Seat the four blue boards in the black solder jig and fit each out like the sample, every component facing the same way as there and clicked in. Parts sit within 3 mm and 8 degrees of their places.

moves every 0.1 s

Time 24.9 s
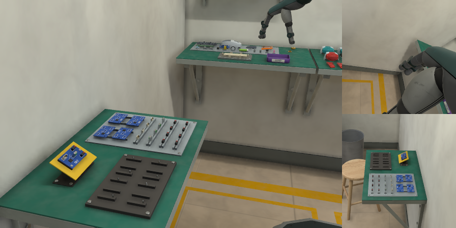C524 R589552519500600500440500580096t515488623i521606624m504606625e584422532

hold
B500500502
B501500507
B502500514
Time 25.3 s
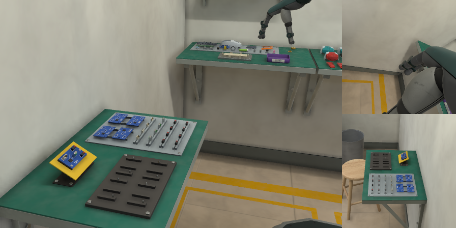C524 R588552519500600500440500580096t515488623i521606624m504606625e584422531

B504500522
B505500529
B506500536
B506500542
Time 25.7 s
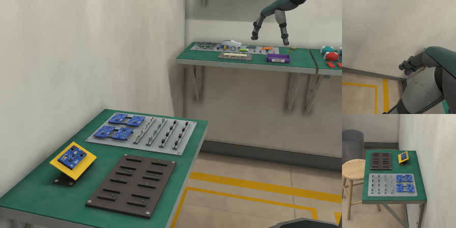C524 R581552514500600500433500574096t515488623i521606624m504606625e576422527

B507500548
R500500499 B508500554
B510501560
B510501565
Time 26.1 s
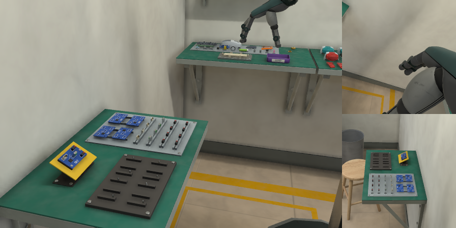C524 R570552503500600499421500562096t515488623i521606624m504606625e564422516

R499500500 B511501569
B511501573
B512501578
B513501581
